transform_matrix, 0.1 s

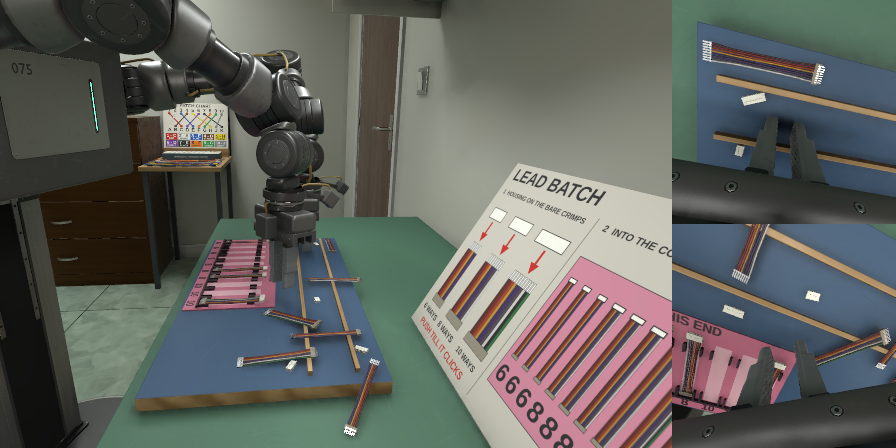R 557 -45 62, -3 -4 -100, 80 -60 0, 23. L 535 206 33, 0 0 -100, 30 -95 0, 15. Camera 750 -638 339, -16 95 -28, 98 18 2
right matrix: 0.596 0.802 -0.029 0.557 0.801 -0.597 -0.038 -0.045 -0.048 0.000 -0.999 0.062; gripper: 0.023
left matrix: 0.953 0.304 0.001 0.535 0.304 -0.953 -0.001 0.206 0.001 0.001 -1.000 0.033; gripper: 0.015

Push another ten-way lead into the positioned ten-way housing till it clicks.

right matrix: 0.167 0.986 -0.010 0.559 0.984 -0.167 -0.057 -0.058 -0.058 0.000 -0.998 0.062
left matrix: 0.953 0.304 0.001 0.535 0.304 -0.953 -0.001 0.206 0.001 0.001 -1.000 0.034
